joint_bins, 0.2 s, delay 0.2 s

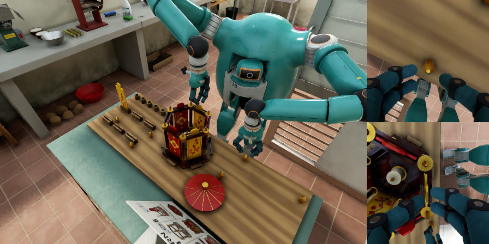R joints 131 59 -110 117 -58 66 78, 365 -113 249, -8 2 -100, -99 14 8, 7, tips 0 -13 145, 12 11 146, -12 11 146. L joints 89 52 -87 116 -97 78 8, 378 128 80, -2 6 -100, 25 -97 -7, 29, tips 0 24 145, 12 -22 146, -12 -22 147. Torso joints 475. Base. Camera 960 189 776, -60 -39 -70, -52 85 -2

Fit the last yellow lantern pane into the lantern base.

124 153 123 133 120 136 111 39 128 126 128 128 129 128 128 130 128 128 128 128 128 128 128 128 59 128 128 128 128 128 128 128 128 128 128 128 128 128
